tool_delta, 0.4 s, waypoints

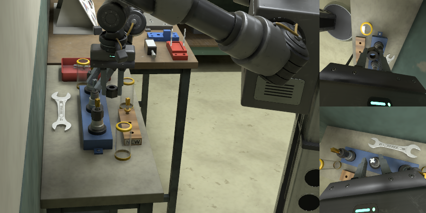R -143 663 1329, -50 79 -36, -59 0 81, 34. L -83 608 1188, 0 100 0, -100 0 -8, 29. Base. Camera 786, 3 48 88, 100 -7 0

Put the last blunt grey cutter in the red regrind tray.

R500500500500500500466 L500500500500500500471 B501500500
